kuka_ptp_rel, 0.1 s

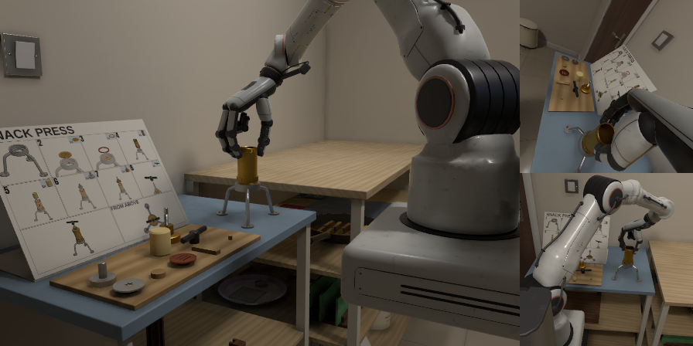R joints 42 38 76 11 89 -134, 597 -306 185, -2 0 -100, 60 80 -1, 44, tips 22 34 176, 34 98 178, 9 101 178, -14 57 90, -30 56 80. Torso joints 508. Base. Camera 14 710 324, 47 -87 -17, -88 -47 0

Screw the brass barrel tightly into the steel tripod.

PTP_REL {A1 -0.24, A2 -3.69, A3 5.73, A4 4.83, A5 -9.51, A6 9.64}
GRIP(29.2)
